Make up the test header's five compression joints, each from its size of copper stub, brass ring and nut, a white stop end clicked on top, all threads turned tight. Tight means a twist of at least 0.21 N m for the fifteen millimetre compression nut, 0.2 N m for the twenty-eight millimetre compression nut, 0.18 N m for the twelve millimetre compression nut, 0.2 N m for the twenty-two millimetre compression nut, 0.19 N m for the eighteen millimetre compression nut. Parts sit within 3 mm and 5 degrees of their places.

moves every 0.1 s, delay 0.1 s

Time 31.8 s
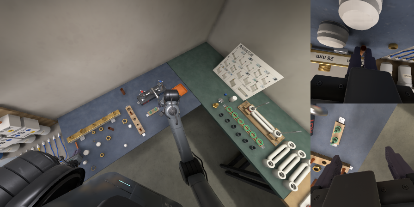C569 R522681308500600500592500462094e542642222 L347731241462571560415500447011e361612220 E522569

L500503501
L500503500
L500504499
L500504499
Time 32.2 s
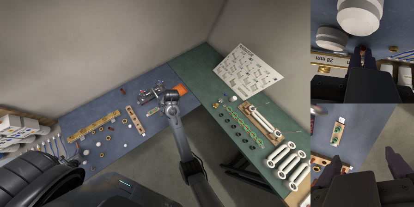C569 R522681308500600500592500462094e542642222 L347733241462571560415500447011e362613220 E522569

L500500500
hold
hold
hold
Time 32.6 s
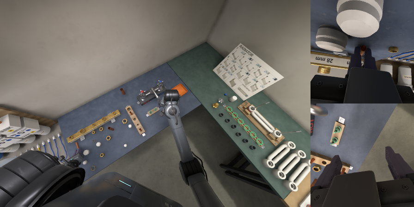C569 R522681308500600500592500462094e542642222 L347733241462571560415500447010e362613220 E522569

hold
hold
L500500499500500500510
L500500499500500499508
